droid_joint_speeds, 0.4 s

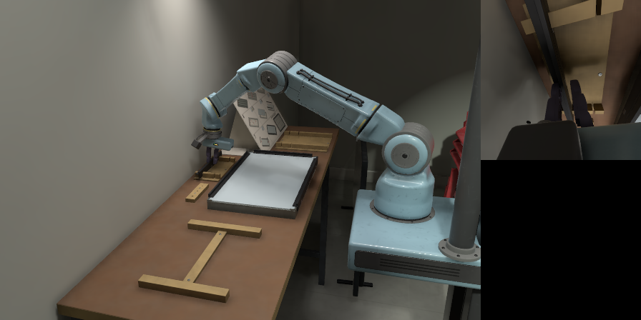R joints 9 59 -19 67 8 59 41, 702 -210 39, 12 -1 -99, -99 0 -12, 14. Torso joints 528. Base. Camera 135 1144 583, 30 -89 -35, -95 -31 -3

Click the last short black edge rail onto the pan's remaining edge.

[0.00, 0.00, 0.00, 0.01, 0.01, -0.02, 0.00, 1.00, 0.000, 0.000, 0.000, 0.000]
